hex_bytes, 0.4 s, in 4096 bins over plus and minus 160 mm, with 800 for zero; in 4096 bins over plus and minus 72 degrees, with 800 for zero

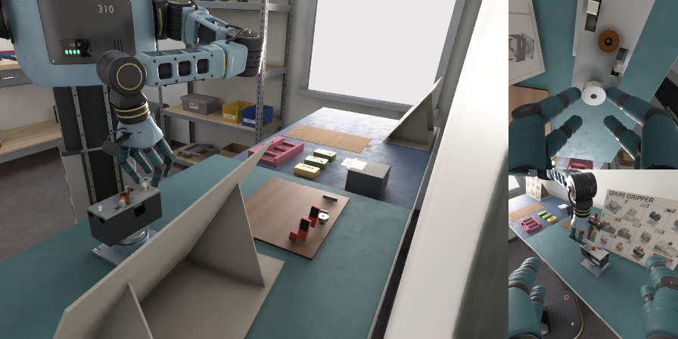R -513 108 508, 85 48 21, 21 6 -98, 112, tips 19 -66 131, 19 66 131, -19 66 131, -19 -66 131. L -207 319 640, 9 98 18, -94 3 35, 25, tips 19 20 131, 19 -21 131, -19 -21 131, -19 21 131. Base. Camera 460, 2 42 91, 100 -4 0

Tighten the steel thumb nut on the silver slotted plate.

80080080080080080000080080080080080080080080080080080080080D81180A7F27FE7BAF6B80179879F8008E37608008D4775800731769800800800
